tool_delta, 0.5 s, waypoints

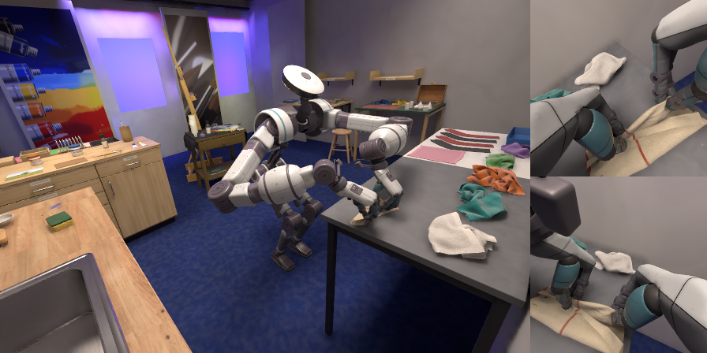R 356 551 802, 32 93 21, 73 -10 -67, 0, tips 21 47 154, 31 63 155, 6 60 154. L 448 580 886, -12 98 15, -66 -19 72, 0, tips 21 -41 153, 30 -60 154, 6 -62 154. Base. Camera 1407, -3 41 91, 100 8 0

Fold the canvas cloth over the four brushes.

R500500500t502521492i498486494m500495497 L500500500500500500500t502482495i499511496m501504498
